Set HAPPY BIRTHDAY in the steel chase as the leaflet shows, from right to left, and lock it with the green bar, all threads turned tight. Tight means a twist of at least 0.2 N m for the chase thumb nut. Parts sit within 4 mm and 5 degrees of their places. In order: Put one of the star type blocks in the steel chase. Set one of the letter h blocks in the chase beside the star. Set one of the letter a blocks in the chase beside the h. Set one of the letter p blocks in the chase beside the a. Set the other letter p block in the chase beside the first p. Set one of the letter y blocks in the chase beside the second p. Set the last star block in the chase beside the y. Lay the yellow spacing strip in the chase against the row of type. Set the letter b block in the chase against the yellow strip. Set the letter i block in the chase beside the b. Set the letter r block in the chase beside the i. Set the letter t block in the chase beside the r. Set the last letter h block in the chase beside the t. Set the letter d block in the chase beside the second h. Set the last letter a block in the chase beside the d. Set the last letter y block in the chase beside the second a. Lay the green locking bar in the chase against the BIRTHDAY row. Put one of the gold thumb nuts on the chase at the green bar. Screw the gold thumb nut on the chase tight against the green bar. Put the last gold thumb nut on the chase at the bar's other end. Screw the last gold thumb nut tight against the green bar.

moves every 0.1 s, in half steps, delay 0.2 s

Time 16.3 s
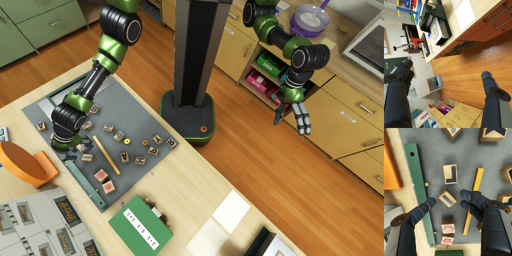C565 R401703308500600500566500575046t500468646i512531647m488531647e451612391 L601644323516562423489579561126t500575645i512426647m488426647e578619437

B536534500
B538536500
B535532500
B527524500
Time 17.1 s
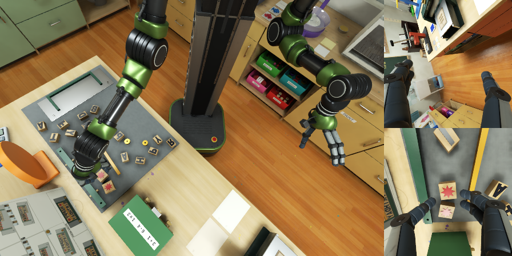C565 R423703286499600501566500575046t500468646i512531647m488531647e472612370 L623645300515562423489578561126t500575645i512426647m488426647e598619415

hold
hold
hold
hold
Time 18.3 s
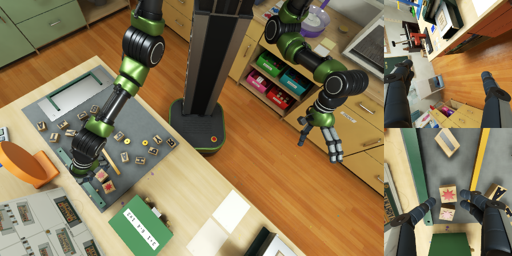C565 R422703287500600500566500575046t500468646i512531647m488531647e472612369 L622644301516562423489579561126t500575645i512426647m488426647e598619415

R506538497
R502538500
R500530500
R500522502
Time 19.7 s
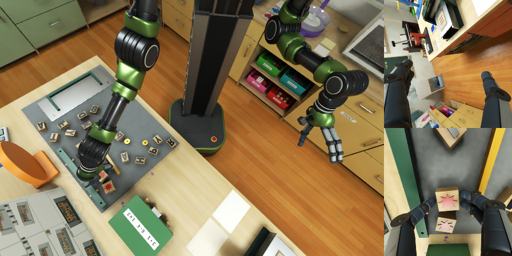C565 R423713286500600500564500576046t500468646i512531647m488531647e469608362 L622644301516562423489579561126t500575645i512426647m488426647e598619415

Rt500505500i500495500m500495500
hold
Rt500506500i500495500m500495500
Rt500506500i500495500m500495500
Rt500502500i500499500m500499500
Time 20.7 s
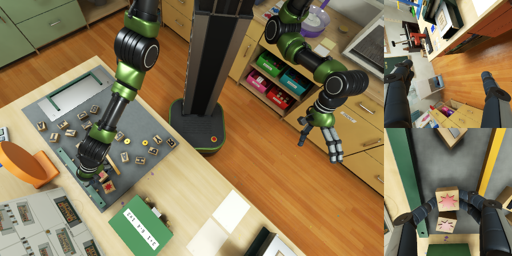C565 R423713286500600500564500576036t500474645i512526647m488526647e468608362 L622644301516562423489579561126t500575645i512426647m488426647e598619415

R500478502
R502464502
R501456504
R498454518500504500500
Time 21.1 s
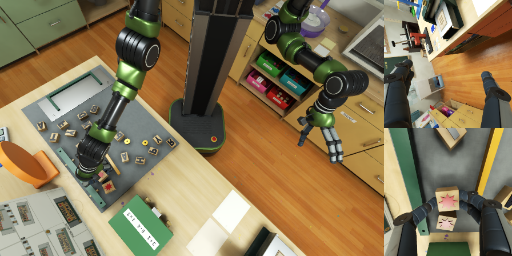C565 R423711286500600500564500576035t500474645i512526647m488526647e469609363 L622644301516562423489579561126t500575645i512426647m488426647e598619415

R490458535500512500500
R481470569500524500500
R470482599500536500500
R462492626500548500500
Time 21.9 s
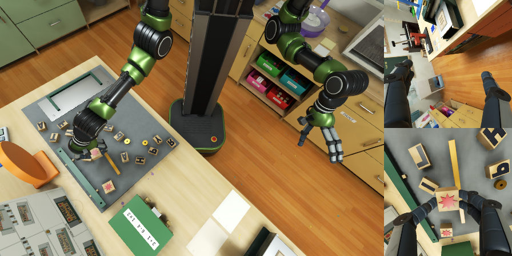C565 R415702311500600499585500552035t500474645i512526647m488526647e477617384 L622644301516562423489579561126t500575645i512426647m488426647e598619415

R453500653502558500500
R453500653502558500500
R453500653502558502500
R453498653502558502500
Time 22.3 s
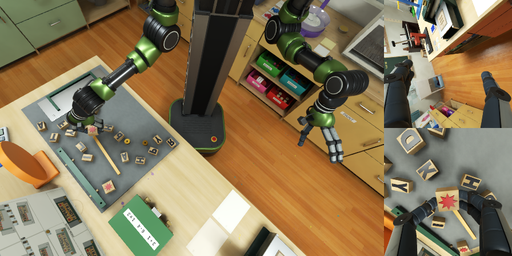C565 R407702337500600499598500520035t500474645i512526647m488526647e483619395 L622644301516562423489579561126t500575645i512426647m488426647e598619415

R453500653502558502500
R451498653500558500500
R453500655502558500500
R451500655502558500500
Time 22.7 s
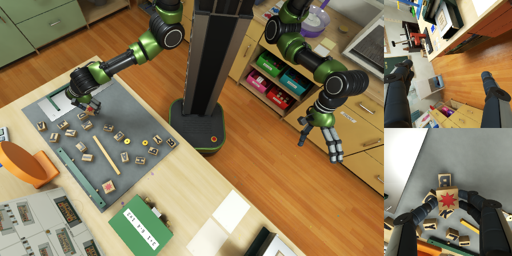C565 R398702363500600499599500485035t500474645i512526647m488526647e487620400 L622644301516562423489579561126t500575645i512426647m488426647e598619415

R453500653502558502500
R454500647502556502500
R457500637502552502500
R464500613502542500500
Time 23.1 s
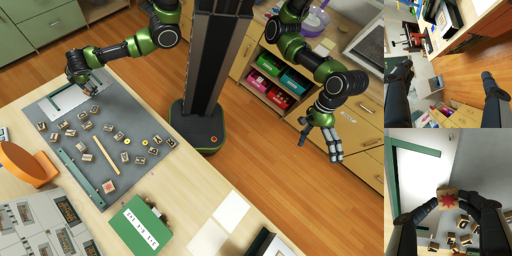C565 R390702389500600499588500452035t500474645i512526647m488526647e486620401 L622644301516562423489579561126t500575645i512426647m488426647e598619415

R473500588502532500500
R484500552502520500500
hold
R499500508
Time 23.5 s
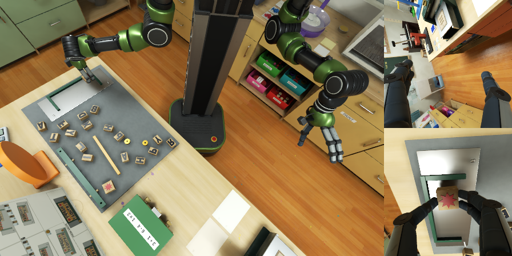C565 R384702408500600499573500432035t500474645i512526647m488526647e479619401 L622644301516562423489579561126t500575645i512426647m488426647e598619415

R500498502
hold
R500500500
R500510500500500498500
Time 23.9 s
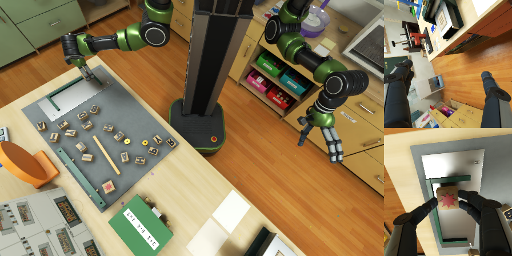C565 R383702410500600500572500430035t500474645i512526647m488526647e478619401 L622644301516562423489579561126t500575645i512426647m488426647e598619415

R502520498499498496500
R502528498
R502530500
R500526500500500498500
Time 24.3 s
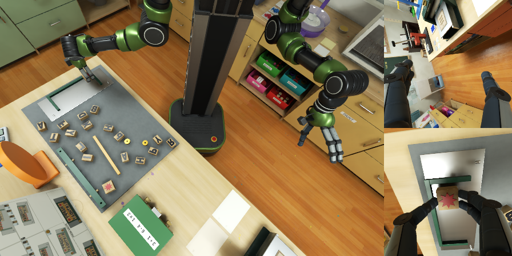C565 R383705409501600500572499431035t500474645i512526647m488526647e476619401 L622644301516562423489579561126t500575645i512426647m488426647e598619415

R502520502
R502512502
R502510504
R505506505
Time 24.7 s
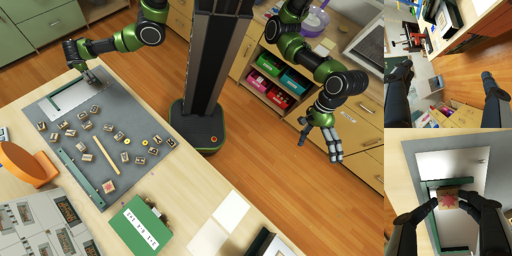C565 R383709409502600500572498431035t500474645i512526647m488526647e474618401 L622644301516562423489579561126t500575645i512426647m488426647e598619415

R505504505
hold
Rt500510498i500490497m500490497
hold
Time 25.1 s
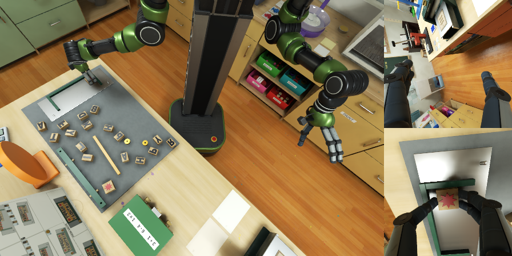C565 R384711410502600500572498431035t500474645i512526647m488526647e473618401 L622644301516562423489579561126t500575645i512426647m488426647e598619415

hold
Rt500505499i500495499m500495499
Rt500501499i500501500m500501500
Rt500499499i500502500m500502500
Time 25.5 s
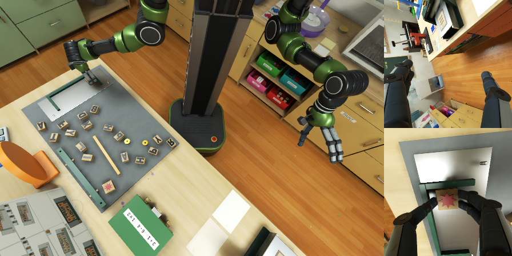C565 R384711410502600500572498431035t500473645i512525647m488525646e473618401 L622644301516562423489579561126t500575645i512426647m488426647e598619415

Rt500498500i500503500m500503500
Rt500497500i500504500m500504500
Rt500497500
Rt500498500i500503500m500503500
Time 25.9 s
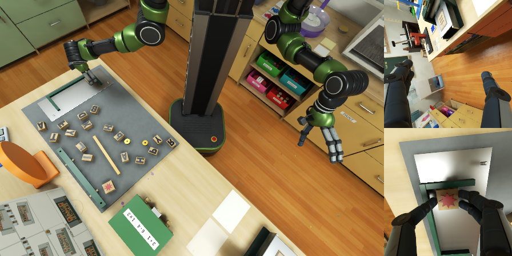C565 R384711410502600500572498431039t500471645i512528647m488527647e473618401 L622644301516562423489579561126t500575645i512426647m488426647e598619415

hold
R502500502503500506500t500499500
R502502502510500513500
R500502502514500518500
R497500506515500520500
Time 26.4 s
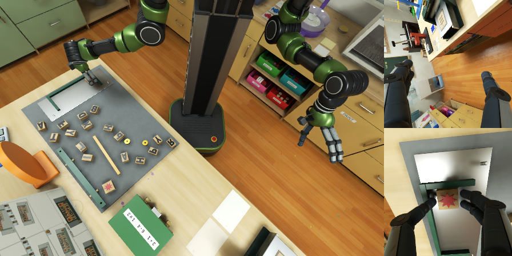C565 R384711410502600500572499431045t500469645i512531647m488531647e474618401 L622644301516562423489579561126t500575645i512426647m488426647e598619415

R491498511512500515500
R488498514507500509500
R486498516
R486500516
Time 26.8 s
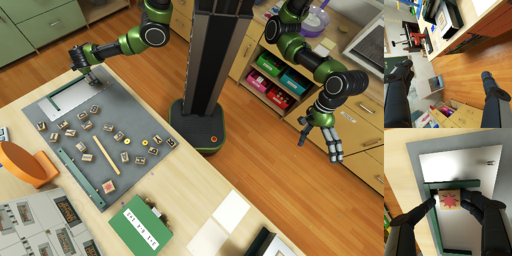C565 R383711411491599508571512431046t500468645i512531647m488531647e477619401 L622644301516562423489579561126t500575645i512426647m488426647e598619415

R488498514
R491498511
R495498509
hold
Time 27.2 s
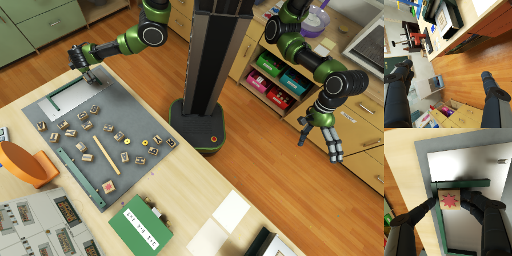C565 R381711413490599510571514431046t500468645i512531647m488531647e475618401 L622644301516562423489579561126t500575645i512426647m488426647e598619415

Ri500499500m500499500
Ri500498500
Rm500498500
hold
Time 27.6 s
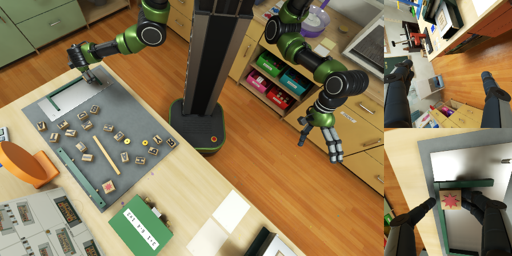C565 R380711414490599510571514431047t500468645i512533647m488532647e474618401 L622644301516562423489579561126t500575645i512426647m488426647e598619415

R502498500i500497499m500497499
R507494495
R511484493
R511468493i500498500m500498500
R513460488i500500501m500500501
R519462477498496500500
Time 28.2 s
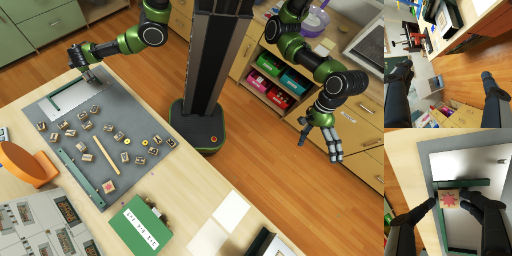C565 R381709413490599510571514431045t500468645i512530646m488530646e476619401 L622644301516562423489579561126t500575645i512426647m488426647e598619415

R535474457498492496500i500501500m500501500
R550484435495486495500
R566492413491484489500
R578496397488480485500
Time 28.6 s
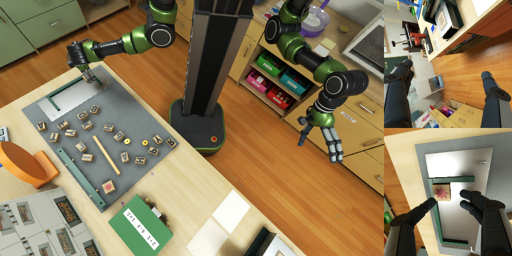C565 R385703408490599509573513433045t500468645i512531647m488530647e482619401 L622644301516562423489579561126t500575645i512426647m488426647e598619415

R584498386488478485500
R588500384490478487500
R590500382493478491500
R590500382495478495500
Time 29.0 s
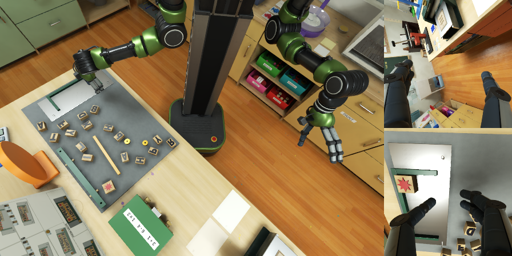C565 R398703390497600503581504442046t500468645i512531647m488531646e491620402 L622644301516562423489579561126t500575645i512426647m488426647e598619415

R590500382498478498500
R590502382498478498500
R590500380498478498500
R590500380498478498500
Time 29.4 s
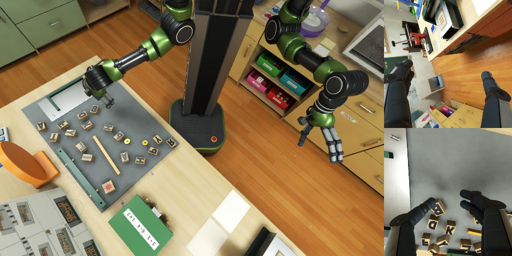C565 R413703369499600501588501453046t500468645i512531647m488531646e497619406 L622644301516562423489579561126t500575645i512426647m488426647e598619415

R590500380498478498500
R590500380498478498500
R590500380498476498500
R588500380498476498500
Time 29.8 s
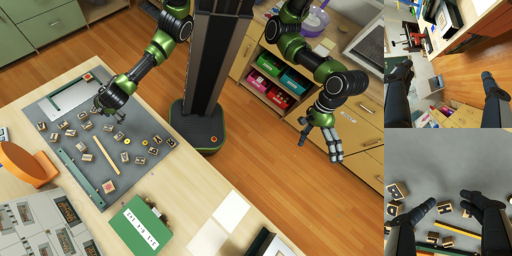C565 R429703349499600501594501465046t500468645i512531647m488531646e495619408 L622644301516562423489579561126t500575645i512426647m488426647e598619415

R588500380498478498500
R590500380498478498500
R588498382500478498500
R583498389500480498500
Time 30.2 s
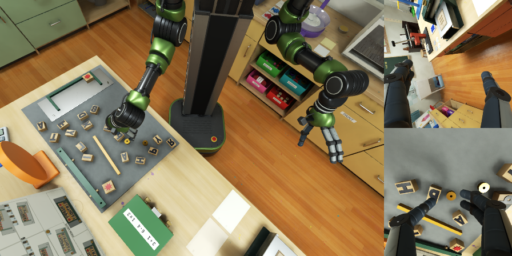C565 R444703328499600501598501478046t500468645i512531647m488531646e490620402 L622645301516562423489579561126t500575645i512426647m488426647e598619415

R572496402498482498500
R559496422498486498500
R542496448498490498500
R523496473
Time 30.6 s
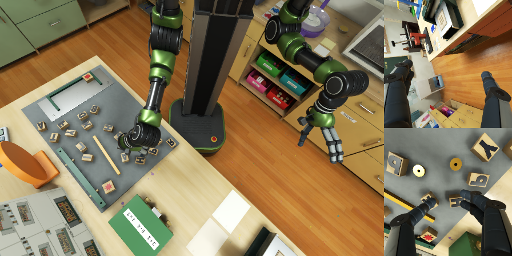C565 R458703309499600500599501490046t500468645i512531647m488531646e488619389 L622645301516562423489579561126t500575645i512426647m488426647e598619415

hold
hold
hold
hold
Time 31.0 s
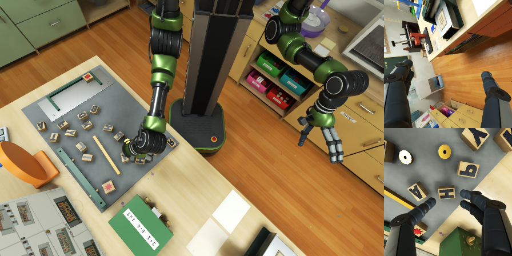C565 R462703304499600500600501493046t500468645i512531647m488531646e488618384 L622645301516562423489579561126t500575645i512426647m488426647e598619415

hold
R498500502
hold
R498500502
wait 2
R498510500
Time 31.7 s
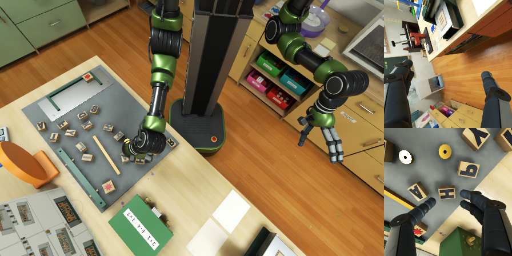C565 R462703304500600500600500493046t500468645i512531647m488531646e488618384 L622645301516562423489579561126t500575645i512426647m488426647e598619415

R496522501500502500500
R496532501
R498536500
R500534500
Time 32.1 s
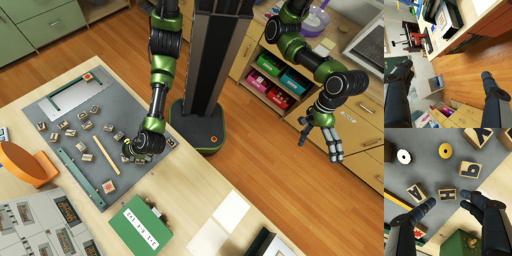C565 R462705304500600500600500493046t500468645i512531647m488531646e488618383 L622645301516562423489579561126t500575645i512426647m488426647e598619415

R500528502500500500500
R500520502
R500514502
hold
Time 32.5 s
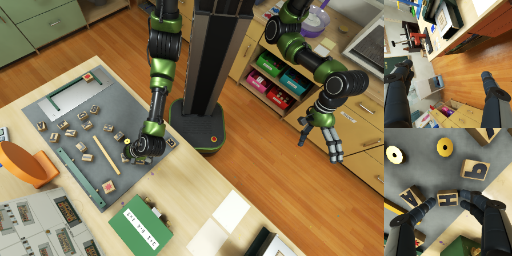C565 R462711304500600500600500492046t500468645i512531647m488531646e488617380 L622645301516562423489579561126t500575645i512426647m488426647e598619415

hold
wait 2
Rt500504500i500495500m500495500
hold
Rt500504500i500495500
